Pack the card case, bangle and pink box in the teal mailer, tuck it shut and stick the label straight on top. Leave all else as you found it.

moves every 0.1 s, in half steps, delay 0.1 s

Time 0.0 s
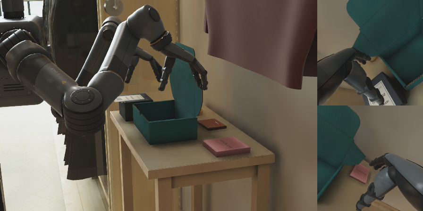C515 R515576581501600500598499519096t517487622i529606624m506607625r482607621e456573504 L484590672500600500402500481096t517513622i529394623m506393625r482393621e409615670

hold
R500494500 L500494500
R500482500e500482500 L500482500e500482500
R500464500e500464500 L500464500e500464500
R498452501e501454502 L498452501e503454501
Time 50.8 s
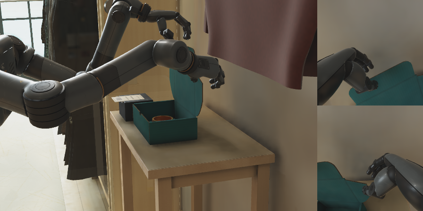C515 R532573591498563577599492509032t517522623i526571624m506571624r485571621e436568500 L517550641548587487413544476035t517479624i526427625m506428625r485427621e429595663

L505532491
L504522494
L501512497
hold
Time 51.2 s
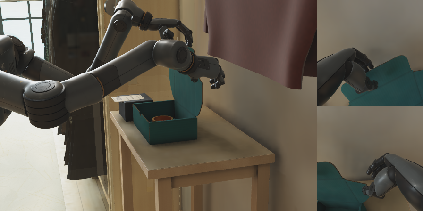C515 R532573591498563577599492509032t517522623i526571624m506571624r485571621e436568500 L518557639548587487413544476035t517479624i526427625m506428625r485427621e427599662

hold
L500500500t500497500i500504500m500503500r500504500
Lt500495500i499506500m500505500r501506500
Lt500495500i499506500m500505500
Lt500496500i499506500m500505500r501506500
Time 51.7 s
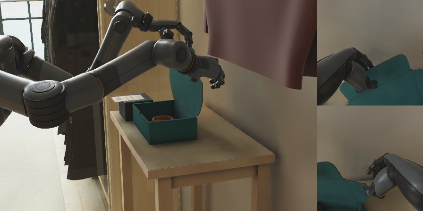C515 R532573591498563577599492509032t517522623i526571624m506571624r485571621e436568500 L518557639548587487413544476030t517477624i526431625m506430625r485431621e427600662

Lt500496500i499506500m500505500r501506500
Lt500496500i499506500m500505500r501506500
Lt500496500i499507500m500505500r501506499
Lt500496500i499507500m500505500r501506499
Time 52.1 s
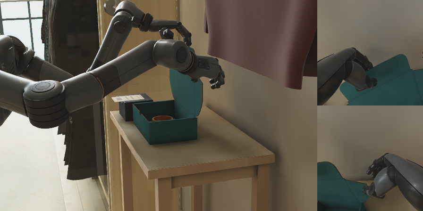C515 R532573591498563577599492509032t517522623i526571624m506571624r485571621e436568500 L519557639548587487413544476018t517472624i525438625m506436625r486438621e427600662

Lt500496500i499507499m500505500r501506500
Lt500495500i499507499m500505500
Lt500495500m500505500r500505500
Lt500495500i500501500m500505500
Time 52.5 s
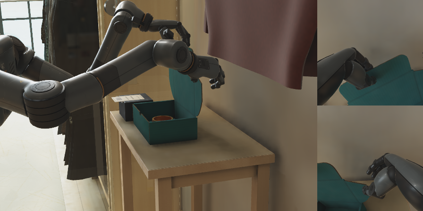C515 R532573591498563577599492509032t517522623i526571624m506571624r485571621e436568500 L519557639548587487413544476006t517467624i524446625m506442625r487445621e427600662

Lt500498499i500502499m500500499r500504500
Lt501489496i499507497m500502498r500504500
Lt502480492i499514494m500504497
Lt503474489i499516493m500506497
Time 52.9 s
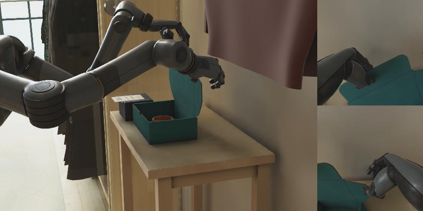C515 R532573591498563577599492509032t517522623i526571624m506571624r485571621e436568500 L519557639548587487413544476001t517464623i524447625m506446623r487449621e427600662

L497500499i499516493r500506497
L488506497500500496500i499516493
L478516495501500493500
L475522494503500483500
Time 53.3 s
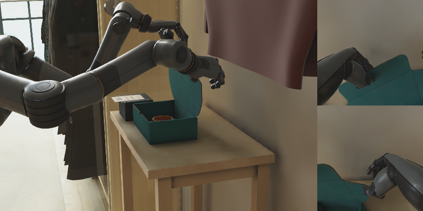C515 R532573591498563577599492509032t517522623i526571624m506571624r485571621e436568500 L517558639550586487414546476000t517462623i524448625m506448623r487450621e426601663

L480526496506500475500e454550520
L485530496508500470500e445554525
L485534496509498467500e438556523
L485536496511498466500t503477490m500505498r500505498
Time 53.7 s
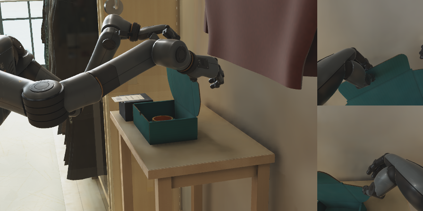C515 R531573591498563577599492509032t517522623i526571624m506571624r485571621e436568500 L512559637566574491426564479000t517461622i524447625m506447623r487449621e418610666

L488540497510500465500
L489542496509500465500
L489546496509500465500
L489548496509500467500
